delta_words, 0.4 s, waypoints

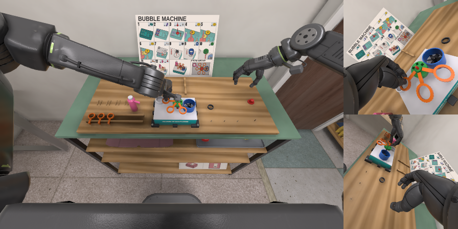R 287 363 411, -1 100 0, -93 -1 37, 46, tips 13 10 104, 20 69 105, 5 69 106, -8 34 56, -18 34 49. L -21 406 372, 0 100 7, -27 7 -96, 0, tips 12 -34 105, 20 -45 105, 5 -45 105, -8 -35 49, -18 -35 44. Base. Head 0 54. Camera 523, 0 82 58, 100 0 0

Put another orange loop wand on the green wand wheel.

R right 0 open 1t500500500i500500500m500500500r500500500l500500500 L down 1 near 2 ccw 3t500493498i499504499m500504498r500500500l500500500 B500500500
